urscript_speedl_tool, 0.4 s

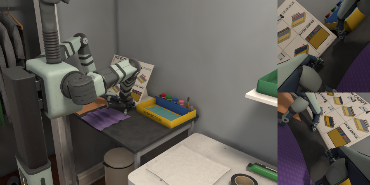R -67 742 1506, -3 99 13, 30 -11 95, 81, tips 13 -9 103, 18 89 104, 3 89 106, -11 90 102. L -168 742 1596, 17 99 -1, -76 12 -64, 81, tips 13 11 103, 18 -88 105, 3 -89 106, -11 -90 102. Base. Camera 757, 0 38 93, 100 0 0

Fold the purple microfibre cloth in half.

speedl(in_tool([0.000, 0.002, 0.003, 0.00, 0.00, 0.00]), a=5) # right
rq_move(0) # right
set_thumb([0.000, 0.000, 0.000]) # right
set_index([0.000, 0.000, 0.000]) # right
set_middle([0.000, 0.000, 0.000]) # right
set_ring([0.000, 0.000, 0.000]) # right
speedl(in_tool([-0.001, -0.005, 0.000, 0.00, 0.00, 0.00]), a=5) # left
rq_move(0) # left
set_thumb([0.000, 0.000, 0.000]) # left
set_index([0.000, 0.000, 0.000]) # left
set_middle([0.000, 0.000, 0.000]) # left
set_ring([0.000, 0.000, 0.000]) # left
set_base([0.000, 0.000, 0.000])
